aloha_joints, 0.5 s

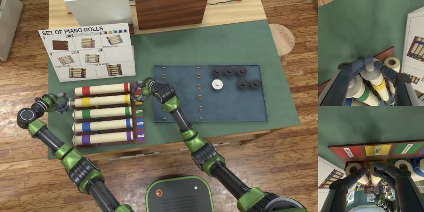R joints -27 38 76 10 -59 -138, 687 193 48, 3 67 -75, -100 2 -2, 17, tips 0 -18 145, 12 17 147, -12 17 146. L joints 42 50 56 61 -86 121, 686 549 47, 26 -35 -90, 83 -40 39, 8, tips 0 15 145, 12 -4 145, -12 -18 147. Torso joints 488. Base. Camera 251 115 1194, 30 -3 -95, -13 -99 0
[0.726, 0.871, 0.976, 1.070, -1.498, 2.120, 0.07, 0.000, 0.015, 0.145, 0.012, -0.004, 0.145, -0.012, -0.018, 0.147, -0.466, 0.665, 1.330, 0.173, -1.025, -2.401, 0.14, 0.000, -0.018, 0.145, 0.012, 0.017, 0.147, -0.012, 0.017, 0.146, 0.488, 0.000, 0.000, 0.000]

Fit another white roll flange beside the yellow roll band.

[0.718, 0.861, 0.991, 1.069, -1.501, 2.124, 0.00, 0.000, 0.011, 0.143, 0.012, -0.004, 0.144, -0.012, -0.011, 0.144, -0.466, 0.666, 1.330, 0.173, -1.025, -2.401, 0.14, 0.000, -0.017, 0.146, 0.012, 0.017, 0.147, -0.012, 0.017, 0.146, 0.488, 0.000, 0.000, 0.000]
